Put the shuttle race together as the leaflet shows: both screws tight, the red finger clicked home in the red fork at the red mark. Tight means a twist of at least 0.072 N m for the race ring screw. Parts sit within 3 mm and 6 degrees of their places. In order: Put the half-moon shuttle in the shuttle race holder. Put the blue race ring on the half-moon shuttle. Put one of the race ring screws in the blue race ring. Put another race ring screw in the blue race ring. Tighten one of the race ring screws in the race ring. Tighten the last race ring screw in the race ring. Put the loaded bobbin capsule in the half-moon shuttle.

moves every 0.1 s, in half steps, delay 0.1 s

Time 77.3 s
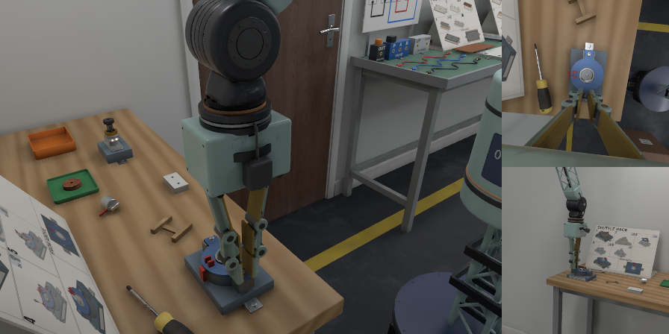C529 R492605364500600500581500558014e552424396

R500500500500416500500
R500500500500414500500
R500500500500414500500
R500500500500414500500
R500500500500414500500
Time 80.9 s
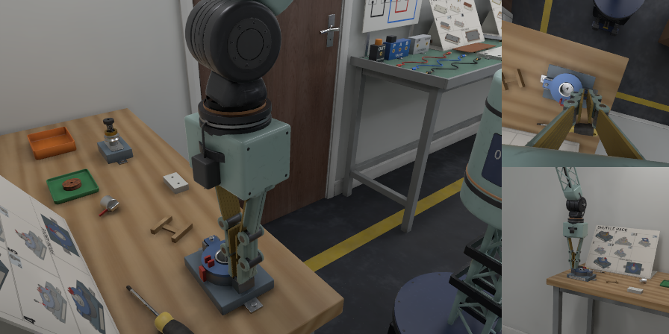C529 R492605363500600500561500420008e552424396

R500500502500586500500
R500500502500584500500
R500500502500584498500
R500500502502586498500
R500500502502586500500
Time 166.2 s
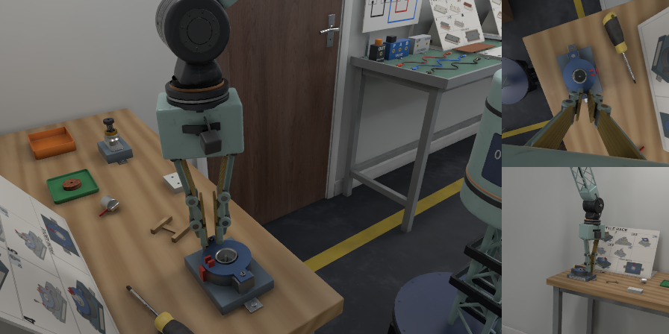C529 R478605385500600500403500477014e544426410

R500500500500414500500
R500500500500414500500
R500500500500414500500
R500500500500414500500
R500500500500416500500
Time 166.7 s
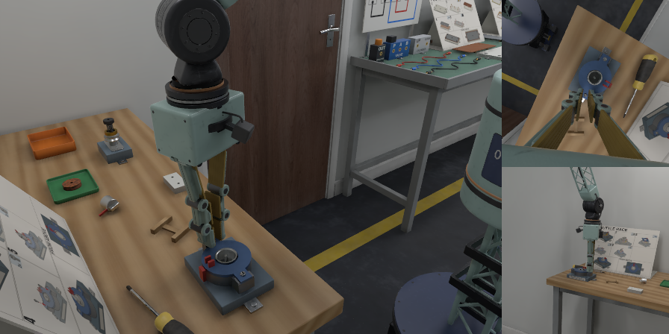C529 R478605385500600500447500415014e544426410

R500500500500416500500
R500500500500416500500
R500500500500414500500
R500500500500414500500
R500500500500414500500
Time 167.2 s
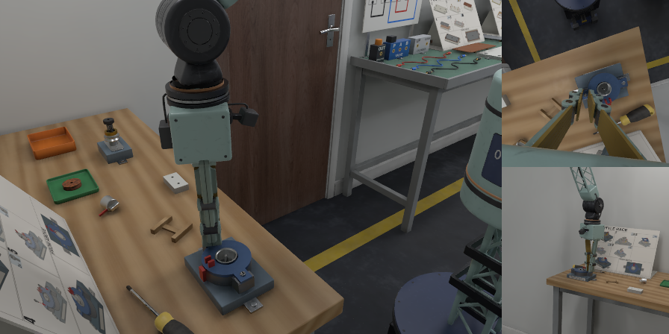C529 R478605385500600500521500402014e544426410

R500500500500416500500
R500500500500416500500
R500500500500416500500
R500500500500414500500
R500500500500414500500
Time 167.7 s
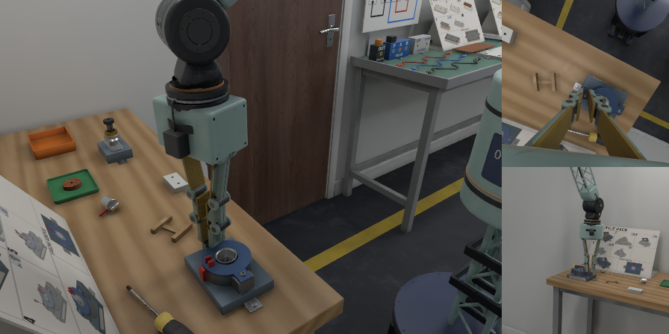C529 R478605385500600500583500444014e544426410

R500500500500414500500
R500500500500414500500
R500500500500416500500
R500500500500416500500
R500500500500414500500
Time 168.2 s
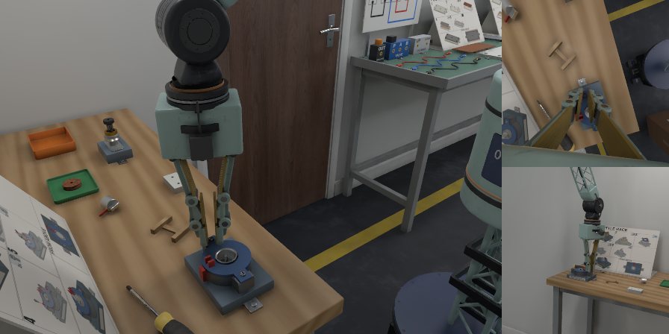C529 R478605385500600500598500518014e544426410

R500500500500414500500
R500500500500416500500
R500500500500416500500
R500500500500414500500
R500500500500414500500
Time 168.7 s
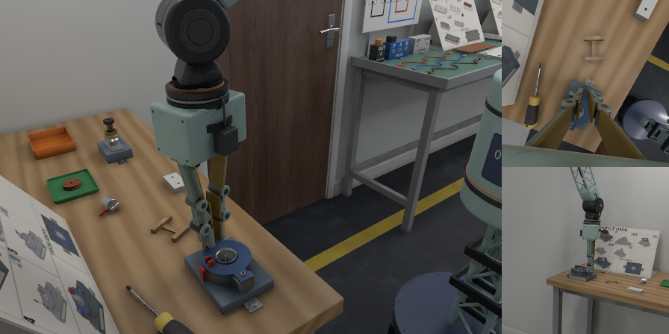C529 R478605385500600500558500582014e544426410

R500500500500414500500
R500500500500416500500
R500500500500426500500
R500500500500456500500
hold
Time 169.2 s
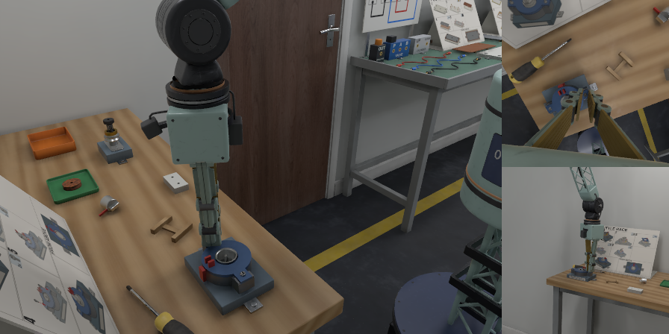C529 R478605385500600500490500599014e544426410

hold
R500500500500500498493
hold
hold
hold
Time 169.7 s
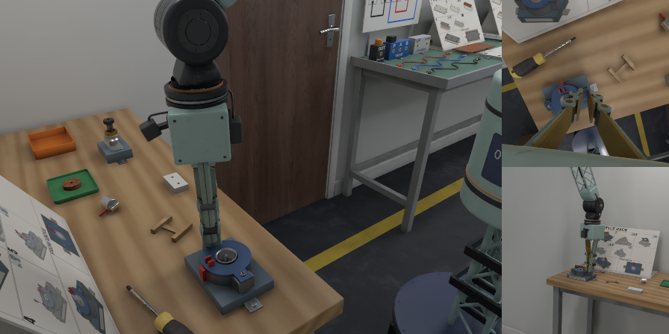C529 R478605385501600500487500599010e544426410

hold
R500498500
R500498500500510502497
R500498500500542502500
R500498500500570500500
R500498500500584498500
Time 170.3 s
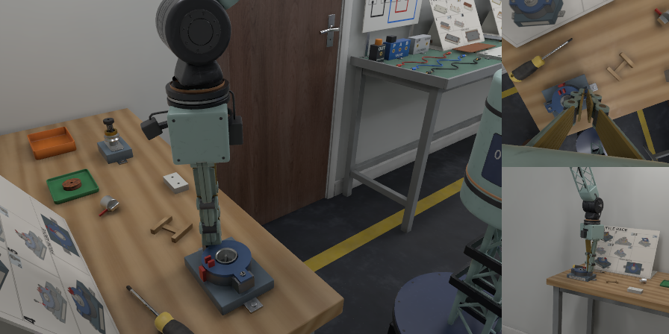C529 R478605385500600500499500600007e544426410

R500498500500586500500
R500498500500586500500
R500498500500586500500
R500498500500586500500
R500498500500586500500
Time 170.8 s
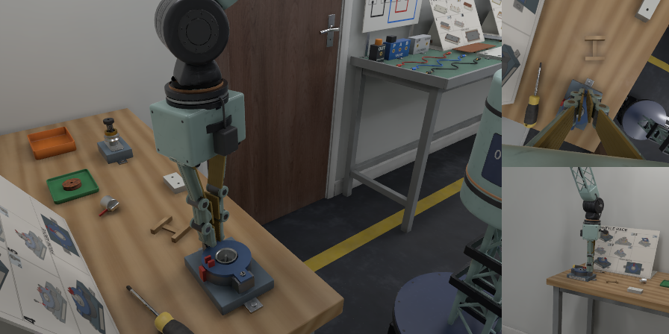C529 R478605385500600500569500573007e544426410

R500498502500586500500
R500498502500586500500
R500498500502584500500
R500498500502584500500
R500498500500586500500
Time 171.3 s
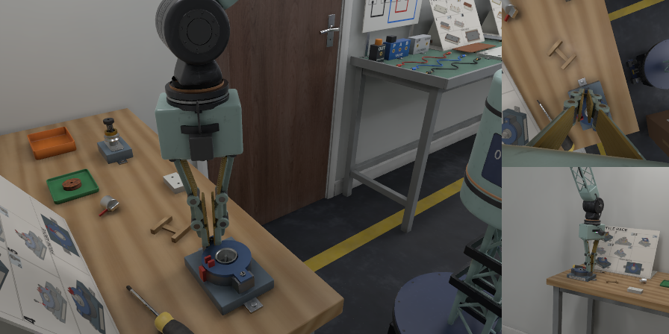C529 R478605385500600500600500504007e544426410

R500498502498586500500
R500498502500586500500
R500498502500586500500
R500498500502586500500
R500498500500584500500
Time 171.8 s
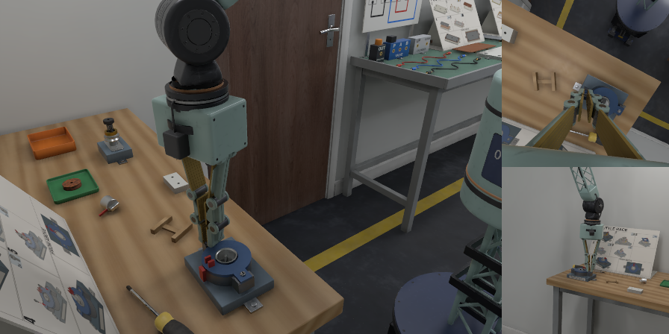C529 R478605385500600500574500433007e544426410

R500498500500584500500
R500498502500586500500
R500498500500586500500
R500498500500586500500
R500498500500586500500
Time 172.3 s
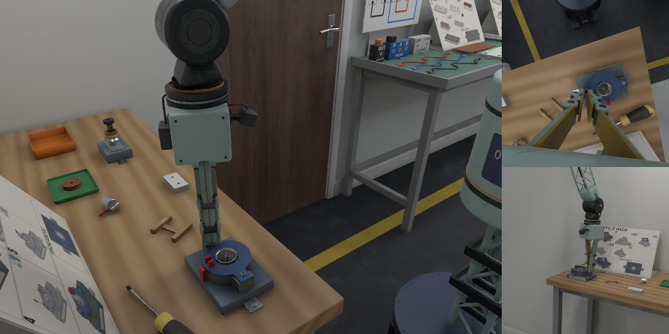C529 R478605385500600500506500400007e544426410

R500498500500584500500
R500498500500584500500
R500498500500586500500
R500498500500586500500
R500498500500586500500
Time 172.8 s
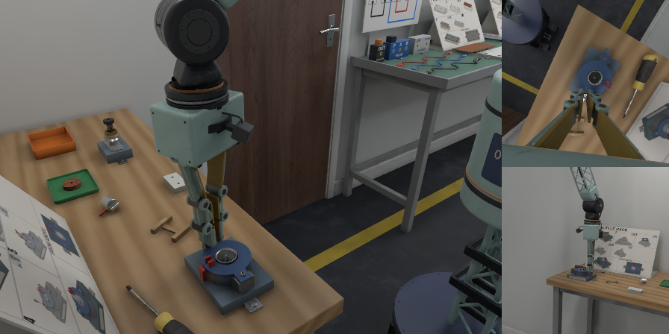C529 R478605385500600500435500424007e544426410

R500498500500584500500
R500498500500586500500
R500498500500586500500
R500498500500586500500
R500498500500584500500
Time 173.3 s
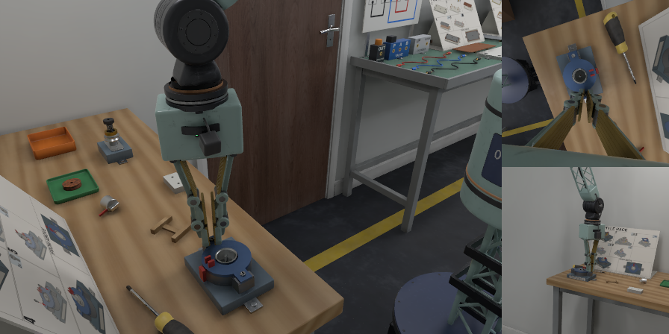C529 R478605385500600500400500491007e544426410

R500498500500584502500
R500498500500586502500
R500498500500586500500
R500498500500586500500
R500498500500570500504
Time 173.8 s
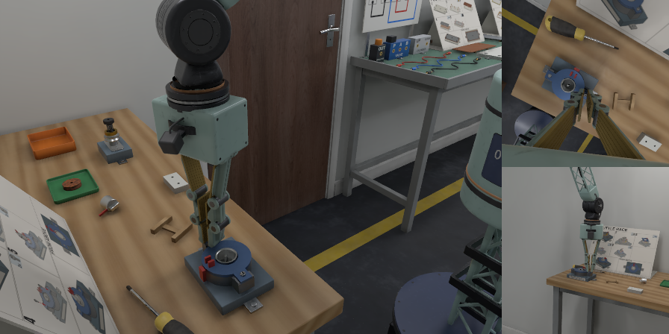C529 R478605385500600500422500563008e544426410

R500498500500536500500
R500498500500510500500
hold
hold
hold
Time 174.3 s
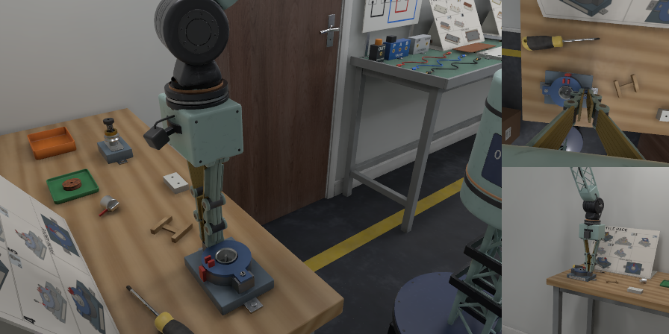C529 R478605385500600500446500584008e544426410

hold
R500498500500500500510
R500498500500500500505
hold
hold
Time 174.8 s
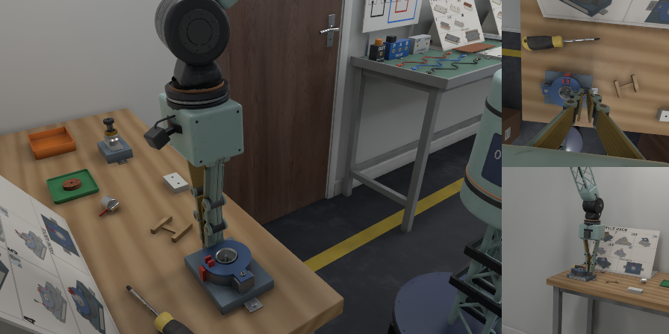C529 R478605385500600500446500584014e544426410

hold
hold
R500500500500484500500
R500500500500452500500
R500500500500426500500
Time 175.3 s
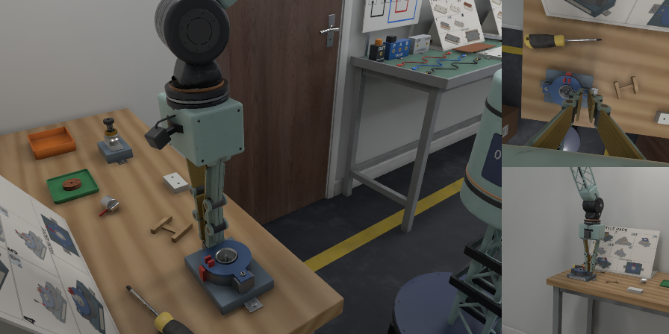C529 R478605385500600500440500580013e544426410

R500500500500416500500
R500500500500414500500
R500500500500414500500
R500500500500414500500
R500500500500414500500
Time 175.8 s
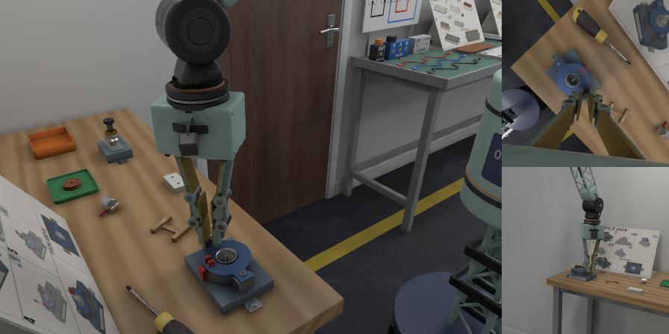C529 R478605385500600500401500516013e544426410

R500500500500414498500
R500500500500416498500
R500500500498416500500
R500500500498414500500
R500500502500414500500
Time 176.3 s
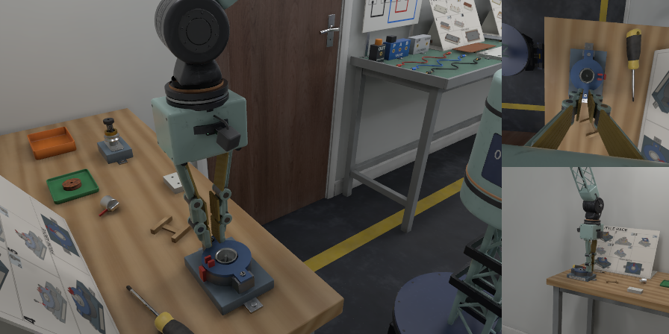C529 R478605385500600500418500443013e544426410

R500500500500414500500
R500500500500414500500
R500498500500416500500
R500500500500416500500
R500500500500414500500
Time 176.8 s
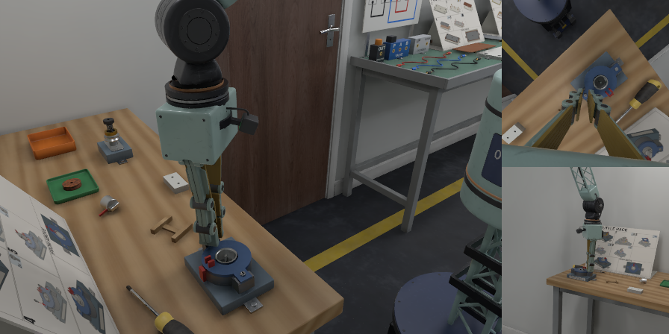C529 R478605385500600500481500402013e544426410

R500500500500414500500
R500502500500416500500
R500500500500416500500
R500500500500414500500
R500500500500414500500
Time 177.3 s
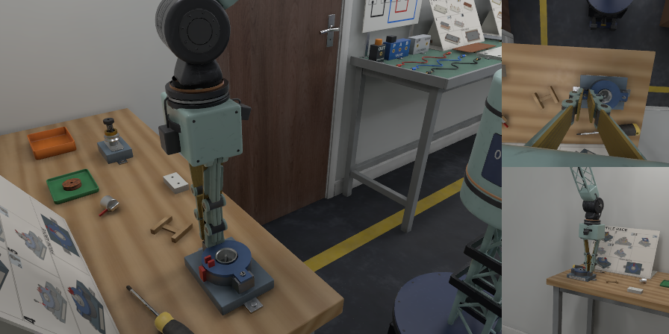C529 R478605385500600500555500416013e544426410

R500500500500414500500
R500500500500414500500
R500500500500414500500
R500500500500414500500
R500500500500416500500
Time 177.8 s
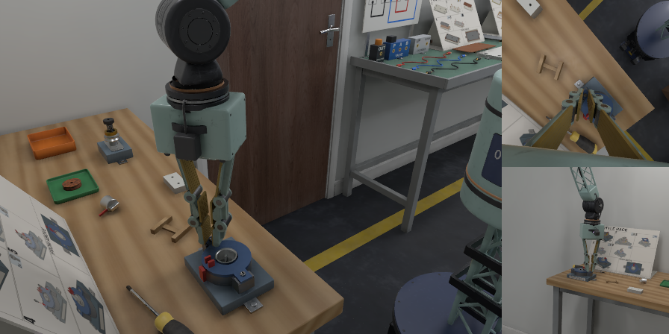C529 R478605385500600500598500479013e544426410

R500500500500416500500
R500500500500414500500
R500500500500414500500
R500500500500414500500
R500500500500416500500
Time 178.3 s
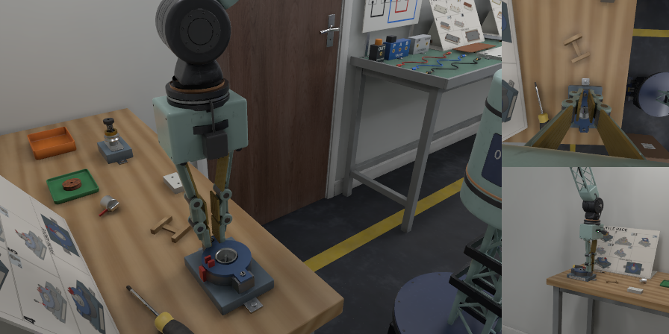C529 R478605385500600500585500553013e544426410

R500500500500416500500
R500500500500414498500
R500500500500414498500
R498500500498414500500
R500500500498416500500
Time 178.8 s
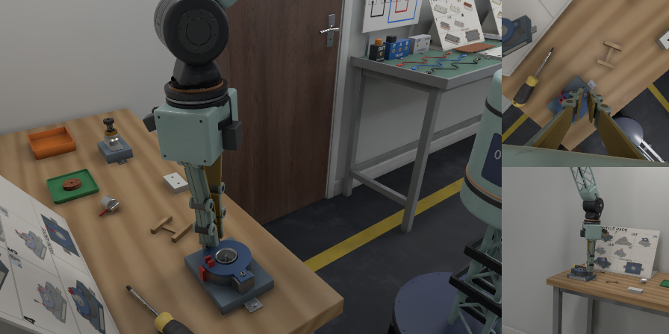C529 R478605385500600500523500597013e544426410

R500500500500436500500
R500502500500470500500
hold
hold
hold
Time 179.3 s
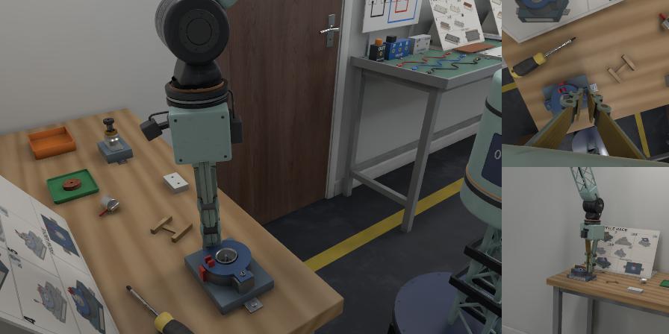C529 R478605385500600500487500599013e544426410

R500502500500500500487
hold
hold
R500500500
hold
R500500500500522500500
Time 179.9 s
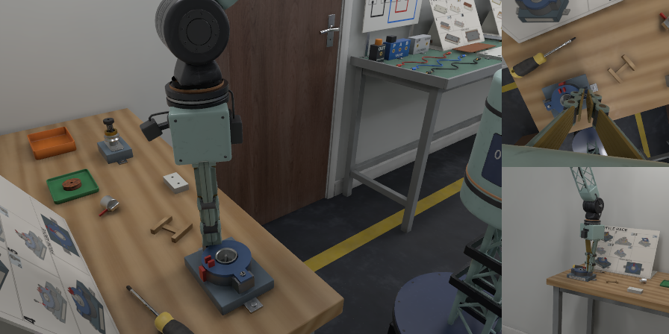C529 R478605385500600500487500599007e544426410

R500500500500554500500
R500500500500578500500
R500500500500584500500
R500500500500584500500
R500500500502584500500
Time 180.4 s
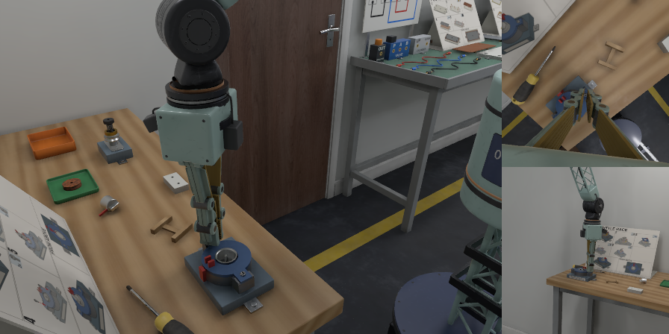C529 R478605385500600500534500594007e544426410

R500500500502586500500
R500500500500586500500
R500500502498586500500
R500500502500586500500
R500500502502584500500
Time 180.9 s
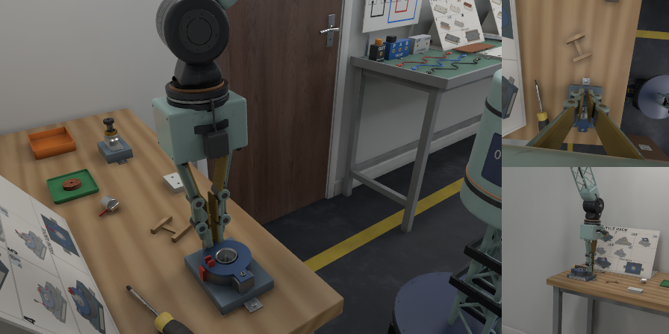C529 R478605385500600499590500543007e544426410

R500500500502584500500
R500500500500586498500
R500500502500586500500
R500500502500584500500
R500500502500584500500
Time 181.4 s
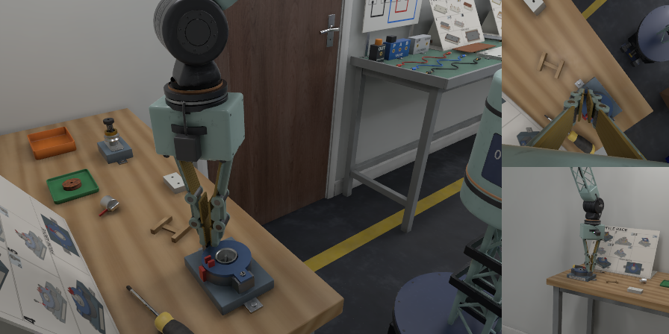C529 R478605385500600500595500469007e544426410

R500500500500586498500
R500500500500586500500
R502500500502586502500
R500500500500586500500
R500500500500586498500
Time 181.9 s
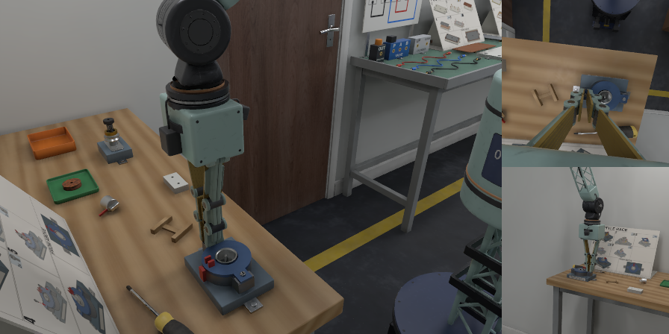C529 R478605385499600500547501412007e545426410

R500500502498586498500
R500500500500586500500
R500500500500584500500
R500500500502584500500
R500500500502586500500
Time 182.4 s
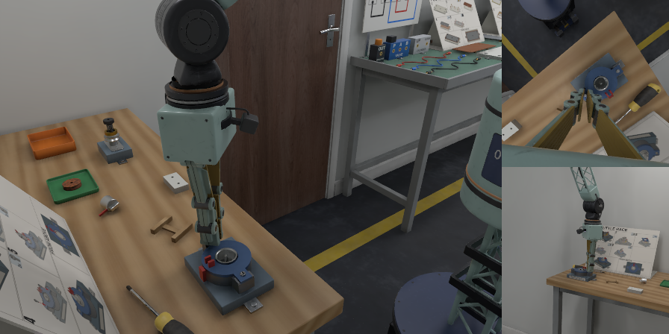C529 R478605385500600500472500404007e544426410

R500500500500586500500
R500500502498586502500
R500500502500586500500
R500500500502586498500
R500500500502584498500
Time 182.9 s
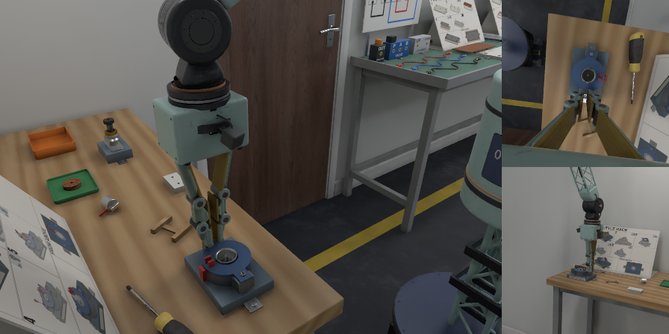C529 R478605385499600499413499451007e544426410

R502500500500584502500
R500500500500586502500
R500500500500586500500
R500500500500586498500
R500500500500586500500
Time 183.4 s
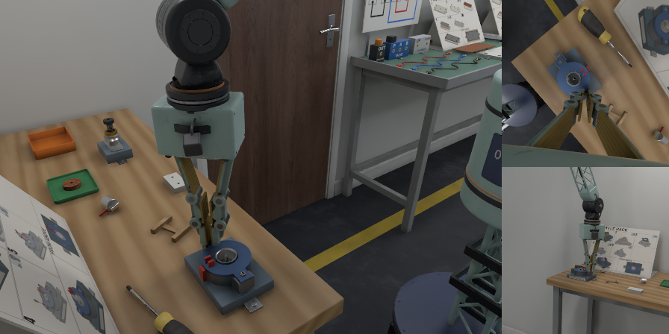C529 R478605385500600500403500525007e544426410

R500500500500574500500
R500500500500544500500
R500500500500516500500
hold
hold
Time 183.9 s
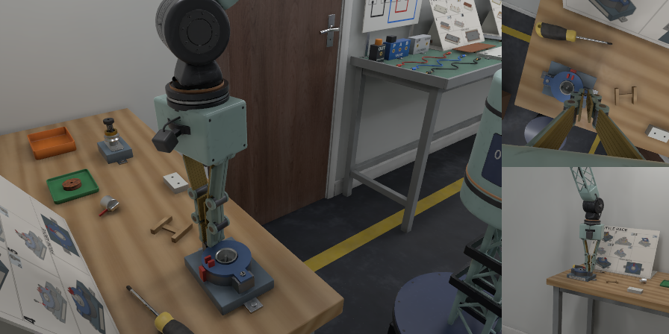C529 R478605385500600500427500569007e544426410

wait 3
R500502500
hold
hold
R500502500500500500510
R500502500500500500506
hold
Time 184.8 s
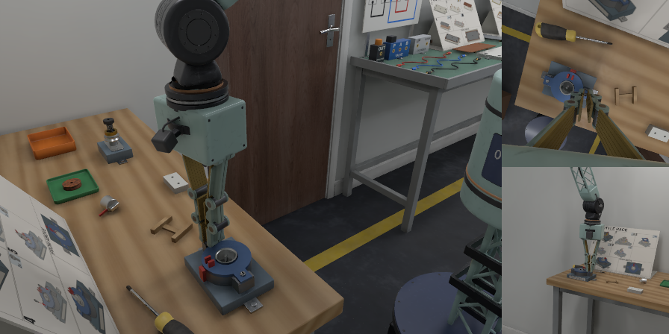C529 R478605385500600500427500569007e544426410

hold
hold
hold
R500496500
R498490500500498500500
R492480504500492500500
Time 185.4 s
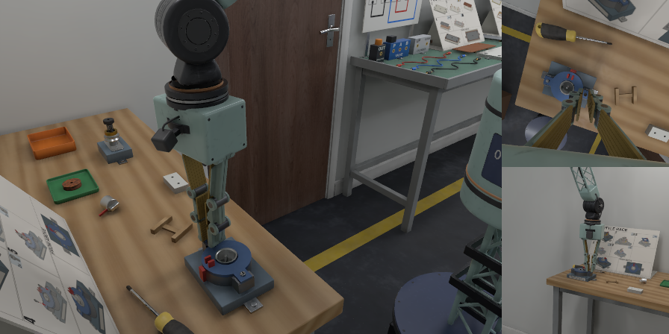C529 R478605385500600500427500569013e544426410

R480474511502484500521
R461476524504470498500
R443482534506456496500
R424492547506442494500
R412498556506432494500
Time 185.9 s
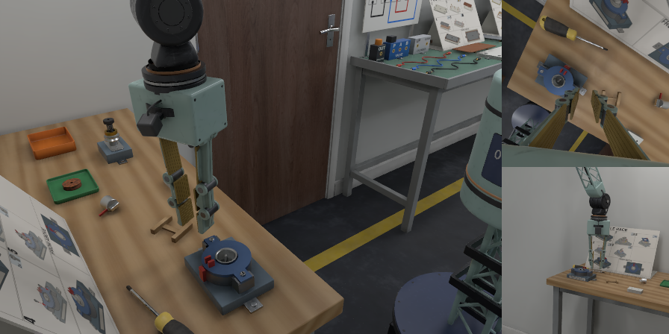C529 R469599390502600503412500548034e543426413

R406502560508428494500
R406504558508428494500
R406502558508430494500
R404502560510430494500
R404502558510430492500
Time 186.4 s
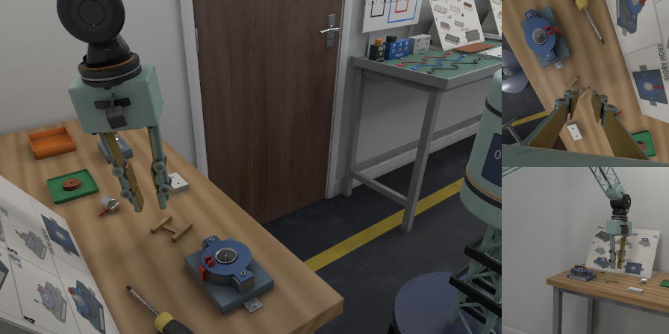C529 R445599405506599510401508487034e531440420

R406502556510432490500
R406504558508434490500
R408506560508436488500
R416510551508442490500
R430518543508452492500
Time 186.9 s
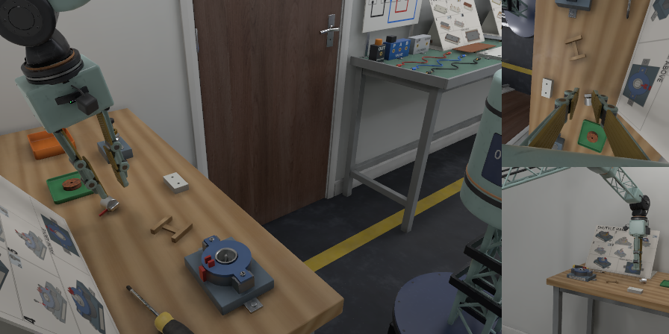C529 R422599420510598520427521435034e519463425

R451522530506466496500
R469524519506478498500
R484522507
R494516500
R498508500
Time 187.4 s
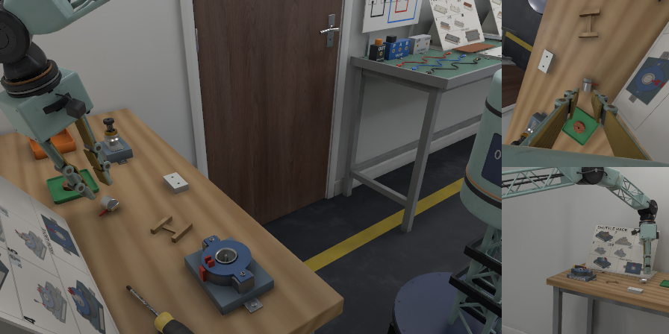C529 R412604425510596525445526421034e513482426

R500502500
hold
hold
hold
hold
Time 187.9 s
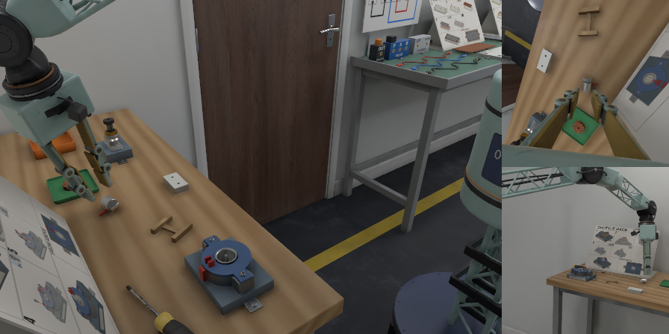C529 R412604425509596526444526421034e513482426

hold
R504502496
R510506494500502500500
R521510487500504500500
R529512485500504500500
R535516481500506500500
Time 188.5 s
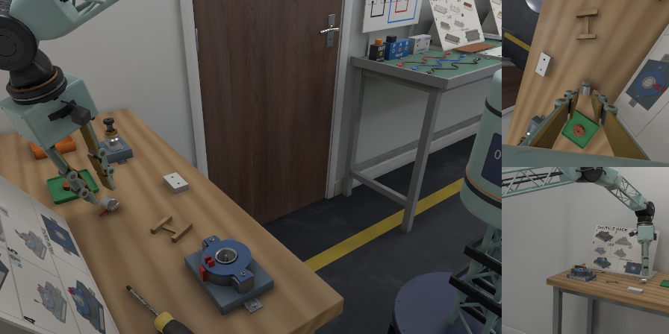C529 R415606424510596525443526422034e513480425

R533520483498506500500
R527524487498504500500
R522522493500504500500
R512522498
R506520502
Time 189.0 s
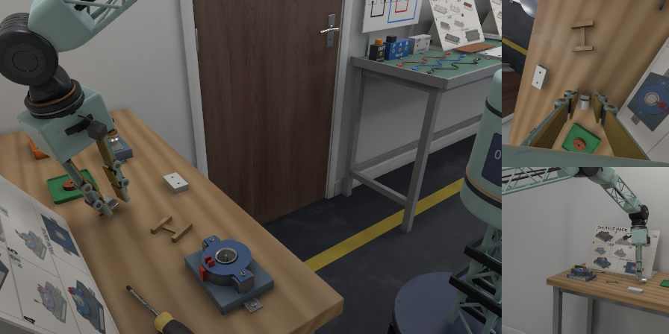C529 R422611420510596525440526425034e516474422

R502514504
R500510502
R500504502
hold
hold
